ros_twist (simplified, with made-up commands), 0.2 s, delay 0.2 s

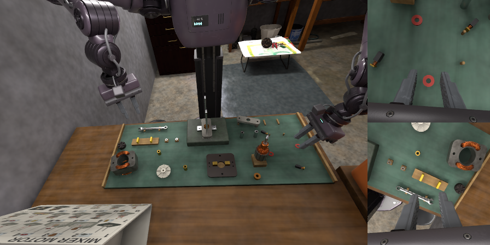R 466 -274 229, 0 0 -100, 53 -85 0, 29. L 475 314 48, 2 -46 -89, -100 -3 0, 34. Base. Camera 879 -22 623, -66 -13 -74, -6 99 -13

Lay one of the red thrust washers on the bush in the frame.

right_twist: {linear: {x: 0.000, y: 0.000, z: 0.000}, angular: {x: 0.00, y: 0.00, z: 0.00}}
right_gripper: {position: 0.029}
left_twist: {linear: {x: -0.005, y: -0.001, z: -0.052}, angular: {x: 0.00, y: 0.02, z: 0.00}}
left_gripper: {position: 0.034}
cmd_vel: {linear: {x: 0.000, y: 0.000}, angular: {z: 0.00}}
